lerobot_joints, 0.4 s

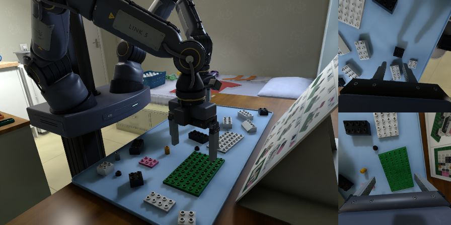R joints 4 53 15 77 -38 59 -51, 569 -160 72, 0 1 -100, 98 -20 -1, 110. L joints 1 38 11 108 -40 44 -42, 440 157 73, 0 0 -100, -99 -15 0, 45. Torso joints 473. Base. Camera 801 -587 346, -53 77 -34, 83 55 -7
{"right_j1.pos": 3.8, "right_j2.pos": 53.5, "right_j3.pos": 15.1, "right_j4.pos": 76.8, "right_j5.pos": -37.7, "right_j6.pos": 59.1, "right_j7.pos": -50.7, "right_grip.pos": 100, "left_j1.pos": 0.7, "left_j2.pos": 38.5, "left_j3.pos": 10.6, "left_j4.pos": 108.2, "left_j5.pos": -39.6, "left_j6.pos": 44.1, "left_j7.pos": -41.9, "left_grip.pos": 41, "t1.pos": 472.5, "forward.pos": 0.0, "left.pos": 0.0, "turn_left.pos": 0.0}

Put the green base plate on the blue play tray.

{"right_j1.pos": 5.6, "right_j2.pos": 56.9, "right_j3.pos": 16.3, "right_j4.pos": 74.4, "right_j5.pos": -40.2, "right_j6.pos": 58.7, "right_j7.pos": -61.2, "right_grip.pos": 100, "left_j1.pos": -1.9, "left_j2.pos": 42.7, "left_j3.pos": 11.3, "left_j4.pos": 109.3, "left_j5.pos": -44.0, "left_j6.pos": 41.3, "left_j7.pos": -44.6, "left_grip.pos": 41, "t1.pos": 472.6, "forward.pos": -0.2, "left.pos": -0.2, "turn_left.pos": 0.0}
